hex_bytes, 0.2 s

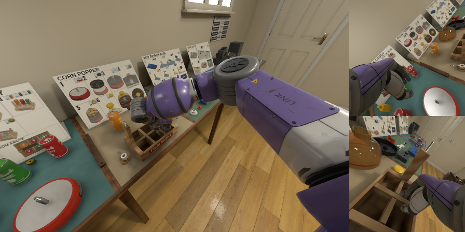R -61 436 394, -6 100 0, 69 4 72, 14, tips 15 31 125, 24 59 126, 6 60 125, -11 43 56. L -429 216 110, 0 100 0, 39 0 -92, 23, tips 15 -28 125, 23 -66 125, 6 -66 125, -10 -40 66. Base. Head -23 40. Camera 484, 0 65 76, 100 0 0

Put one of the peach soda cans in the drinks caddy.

800800800800800800BE67FF7F27FA7FA8287F980081C8008077EB83C800800800800800800C0F800800800800800800800800800800800800800800800800800
